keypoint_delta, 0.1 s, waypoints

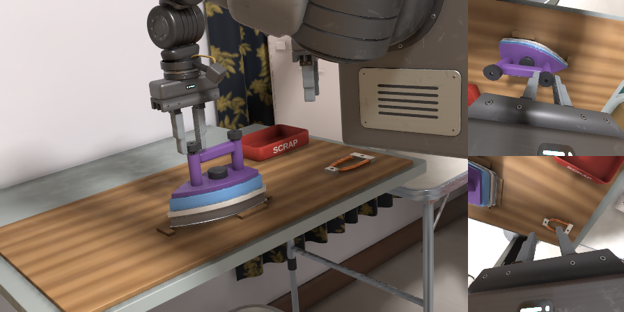R 130 276 1196, 0 100 0, 28 0 96, 40. L -108 304 1014, 0 100 0, -84 0 -55, 27. Base. Camera 1237, -3 31 95, 99 10 0

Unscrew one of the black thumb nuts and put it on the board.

R499500500501500499501501499 L500500499537500507465500494 B500500500
